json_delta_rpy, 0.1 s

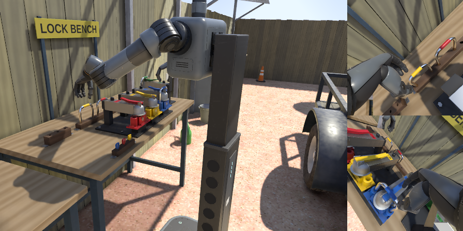R 461 -404 1104, 0 1 -100, 87 48 0, 40, tips 17 18 123, 26 75 124, 6 75 125, -15 75 121. L 686 85 1058, -1 0 -100, -100 5 1, 40, tips 17 -19 123, 26 -75 125, 6 -75 125, -15 -76 121. Base. Camera -431 1066 1437, 46 -83 -33, -87 -49 3

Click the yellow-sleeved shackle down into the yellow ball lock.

{"left": {"position": {"x": 9.7, "y": -6.6, "z": -3.7}, "rotation": {"roll": 0.0, "pitch": 0.0, "yaw": 2.6}}}
